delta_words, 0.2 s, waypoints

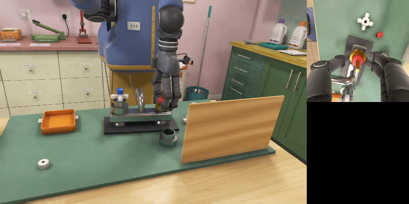R 52 310 691, 0 100 0, 38 0 -92, 41, tips 0 -35 176, 15 29 178, -15 29 178. Base. Camera 410, 3 41 91, 100 -6 0

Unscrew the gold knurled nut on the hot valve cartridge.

R up 1 away 1 ccw 10 close 16t500508498i500496498m500495498 B500500500
